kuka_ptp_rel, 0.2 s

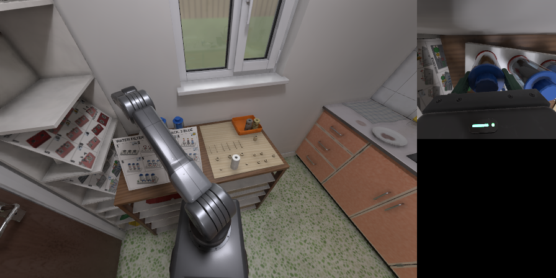R joints -43 74 26 0 80 24, 654 458 142, 0 -1 -100, 33 -94 1, 70. Torso joints 535. Base. Camera -87 5 777, 69 1 -72, 2 -100 0

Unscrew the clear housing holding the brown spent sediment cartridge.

PTP_REL {A1 -0.01, A2 -0.13, A3 0.24, A4 -0.06, A5 -0.25, A6 -22.80}
GRIP(59.7)
